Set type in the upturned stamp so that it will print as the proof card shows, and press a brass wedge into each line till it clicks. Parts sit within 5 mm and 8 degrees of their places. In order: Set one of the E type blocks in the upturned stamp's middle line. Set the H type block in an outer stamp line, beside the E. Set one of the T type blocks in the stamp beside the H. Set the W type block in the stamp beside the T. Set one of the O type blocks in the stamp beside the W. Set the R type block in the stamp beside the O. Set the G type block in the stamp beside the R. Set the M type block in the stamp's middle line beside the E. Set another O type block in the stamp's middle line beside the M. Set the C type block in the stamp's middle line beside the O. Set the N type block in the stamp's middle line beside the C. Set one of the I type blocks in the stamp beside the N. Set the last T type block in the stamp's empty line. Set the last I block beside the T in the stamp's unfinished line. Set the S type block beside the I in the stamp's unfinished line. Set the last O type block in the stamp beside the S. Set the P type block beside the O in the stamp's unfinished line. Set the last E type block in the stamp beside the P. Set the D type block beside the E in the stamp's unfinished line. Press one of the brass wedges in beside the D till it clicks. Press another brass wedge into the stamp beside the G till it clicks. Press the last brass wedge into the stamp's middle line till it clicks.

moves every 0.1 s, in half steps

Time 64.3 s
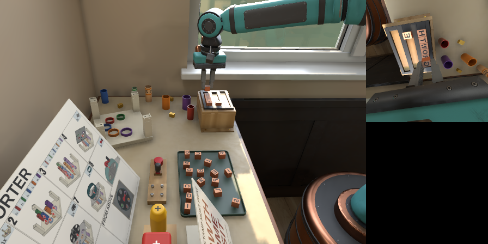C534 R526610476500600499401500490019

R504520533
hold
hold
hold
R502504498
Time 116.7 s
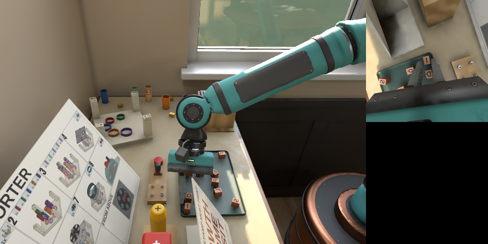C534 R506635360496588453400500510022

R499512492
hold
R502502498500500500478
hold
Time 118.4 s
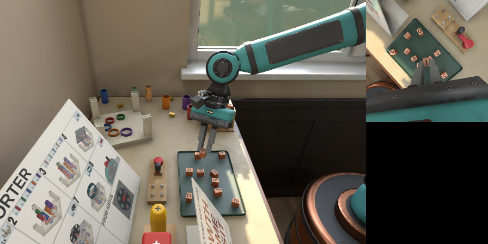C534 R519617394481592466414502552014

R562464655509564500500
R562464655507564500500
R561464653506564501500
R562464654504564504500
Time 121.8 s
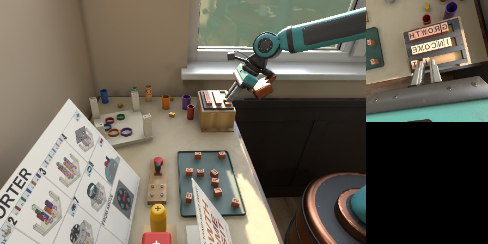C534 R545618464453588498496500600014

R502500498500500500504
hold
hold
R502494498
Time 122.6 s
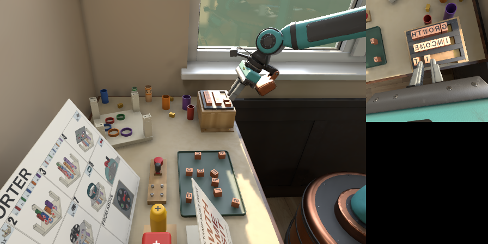C534 R547613462454589498494500600018

R493474373519462485500
R484502352522456480509
R480524343521452479500
R482532342519450480500
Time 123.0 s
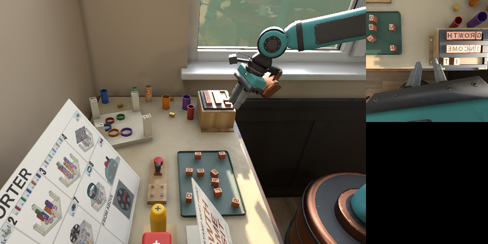C534 R546611444462592499475491596027

R487534342516448480500
R487534343514448480500
R488534344513448477500
R487534342513448477500
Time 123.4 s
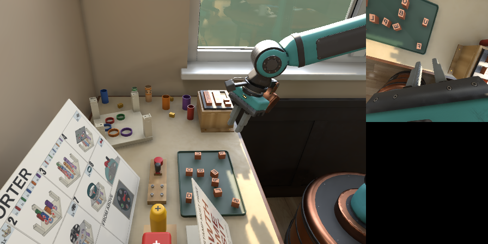C534 R543617415475597499444486582027

R487534341510448478500
R488534342509448479500
R488534343506448479500
R489534345505448479500
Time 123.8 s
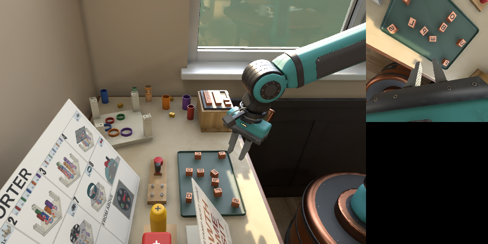C534 R541623389487599501422490561027

R489534356502452480500
R491534374501458483500
R494538407499468487500
R497538439497478490500
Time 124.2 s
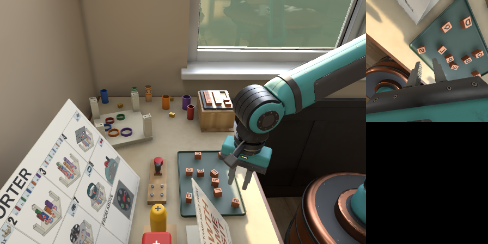C534 R539629368498600501408497540027

R498526470
R499512487
R501502497
R502498499500500500500
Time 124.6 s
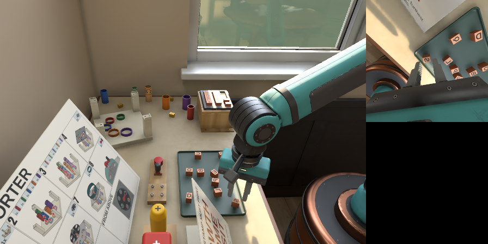C534 R538632364500600500406500535027

hold
R501498502
hold
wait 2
R501498504
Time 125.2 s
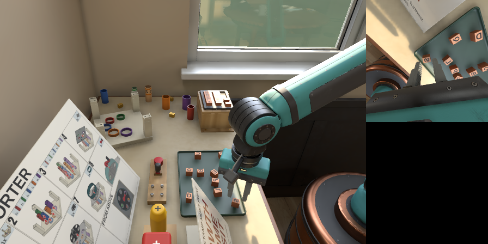C534 R538633364500600500406500535027

hold
hold
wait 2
R503504501500502500500
R503512501500504500500
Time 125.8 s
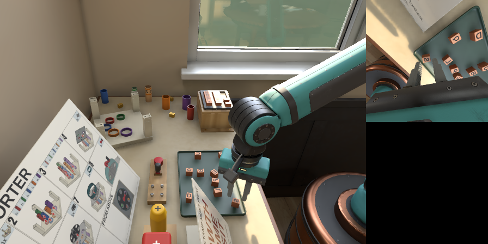C534 R538633364500600500406500535027

R502520499
R502522499
R501518502
R501514502
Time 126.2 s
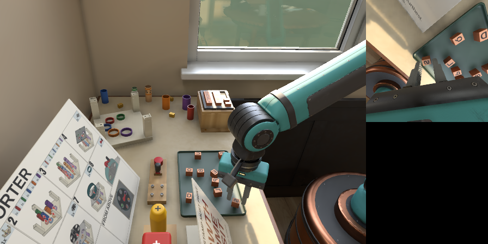C534 R538636364500600500407500537027

R501508502
R503504501500500500473
hold
hold
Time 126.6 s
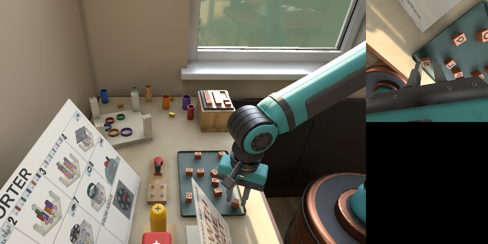C534 R538638364500600500407500537027

hold
hold
hold
R500494500
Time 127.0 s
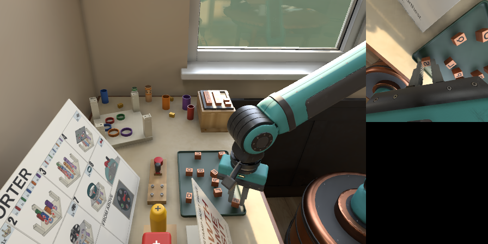C534 R538638364500600500407500537019

R500474500
R501452508
R504440548498496501500
R508442596498490501500
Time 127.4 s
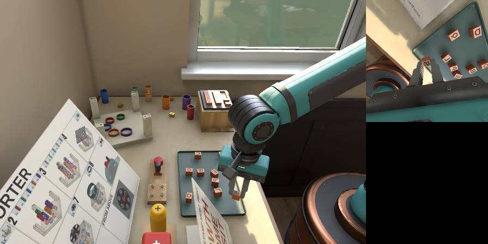C534 R538632366500600500407500536019

R510448636500484500500
R510454654500482500500
R511458661502482499500
R509458663503482501500
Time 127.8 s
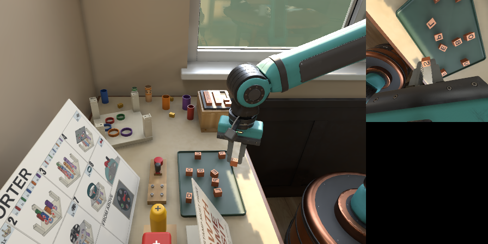C534 R540625389500600499404501527019

R509460664502482501500
R511458662502482501500
R511458662502482500500
R510458661502482500500
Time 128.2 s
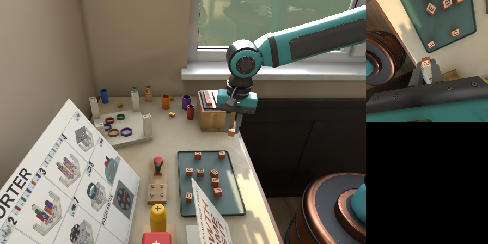C534 R541617419500600499401500516019

R510458661502482500500
R510458662502482500500
R510462664502480500500
R510470662502480500500
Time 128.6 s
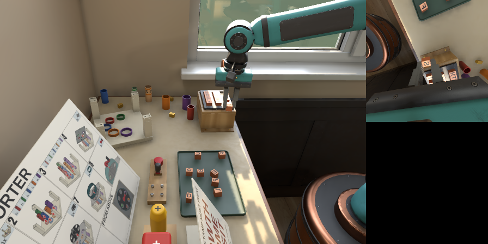C534 R542611445500600499400500505019

R511482652502482500500
R509494636502484500500
R507510604
R505520572502492500500
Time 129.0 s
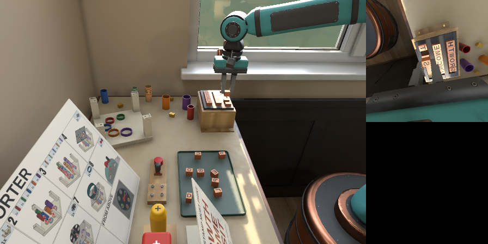C534 R544610466500600499400500497019

R503520538
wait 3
R502498498
hold
R502498496
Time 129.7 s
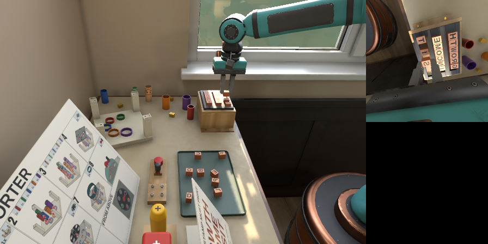C534 R544613470500600500400500496019

R502498494
hold
hold
R502496498
hold
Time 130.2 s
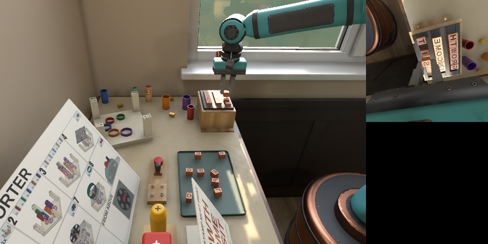C534 R544613469500600500400500496019

hold
R502502498502500500500
R502508498504500500500
R502516498
R500520498
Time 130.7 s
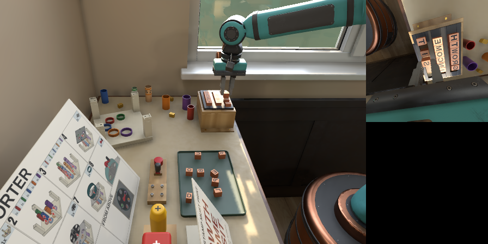C534 R544614469500600501400500496019

R502518498
R502514498
R504508498
R504506498
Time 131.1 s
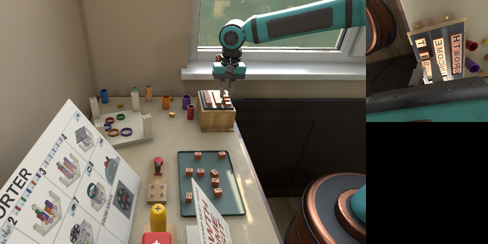C534 R544617469500600501400500496019

R504504494
R503502488
R503500484
R503498482
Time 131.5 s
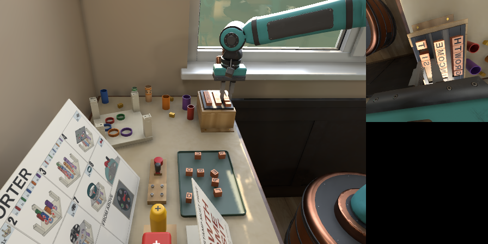C534 R544618468500600501400500496019

R503498484
R503498484
hold
R502498492500500500510
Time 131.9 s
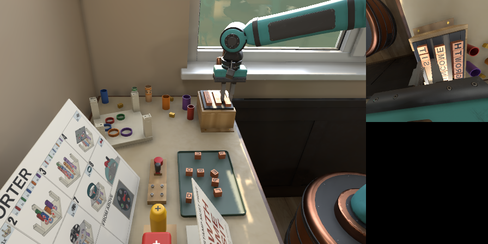C534 R544618466500600501400500496019

R502498496500500500505
hold
hold
R502494498
